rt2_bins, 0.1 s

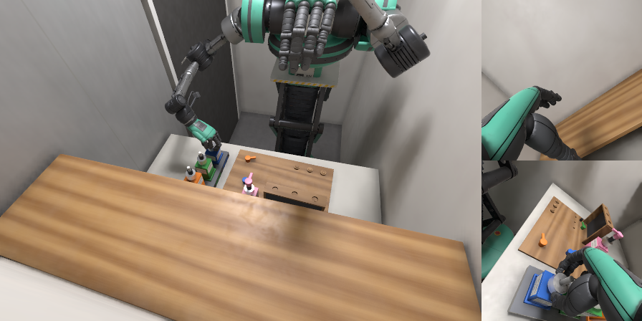R 391 -316 117, 0 0 -100, 18 98 0, 30, tips 15 25 124, 24 70 125, 6 70 124, -10 40 64, -21 39 58. L 583 2 624, 49 0 -87, -87 0 -49, 96, tips 15 12 123, 21 -106 124, 4 -106 125, -13 -107 122, -28 -104 102. Base. Camera 980 46 855, -57 -23 -78, -28 96 -8

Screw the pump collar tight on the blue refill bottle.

0 128 128 127 128 128 87 218 128 128 128 128 127 128 128 127 128 128 128 127 128 129 127 128 128 128 128 128 128 0 128 128 128 128 128 128 128 128 128 128 128 128 128 128 128 128 128 128
